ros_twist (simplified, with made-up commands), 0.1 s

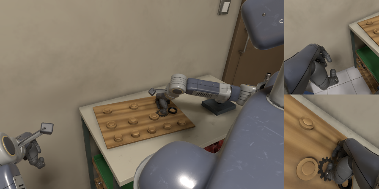R 549 -271 808, 0 0 -100, 91 -41 0, 9, tips 17 30 107, 18 64 108, 7 43 74, -10 40 66, -21 39 60. L 502 302 912, 6 -33 -94, -98 15 -11, 11, tips 17 -28 107, 18 -65 108, 6 -44 74, -10 -40 66, -21 -39 60. Base. Camera -21 383 1405, 63 -58 -51, -66 -75 4

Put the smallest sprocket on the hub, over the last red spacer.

right_twist: {linear: {x: 0.001, y: -0.003, z: -0.005}, angular: {x: 0.00, y: 0.00, z: 0.00}}
right_gripper: {position: 0.009}
right_thumb: {thumb_x: 0.000, thumb_y: 0.000, thumb_z: 0.000}
right_index: {index_x: 0.000, index_y: 0.000, index_z: 0.000}
right_middle: {middle_x: 0.000, middle_y: 0.000, middle_z: 0.000}
right_ring: {ring_x: 0.000, ring_y: 0.000, ring_z: 0.000}
right_little: {little_x: 0.000, little_y: 0.000, little_z: 0.000}
left_twist: {linear: {x: 0.000, y: 0.000, z: 0.000}, angular: {x: 0.00, y: 0.00, z: 0.00}}
left_gripper: {position: 0.011}
left_thumb: {thumb_x: 0.000, thumb_y: 0.000, thumb_z: 0.000}
left_index: {index_x: 0.000, index_y: 0.000, index_z: 0.000}
left_middle: {middle_x: 0.000, middle_y: 0.000, middle_z: 0.000}
left_ring: {ring_x: 0.000, ring_y: 0.000, ring_z: 0.000}
left_little: {little_x: 0.000, little_y: 0.000, little_z: 0.000}
cmd_vel: {linear: {x: 0.000, y: 0.000}, angular: {z: 0.00}}
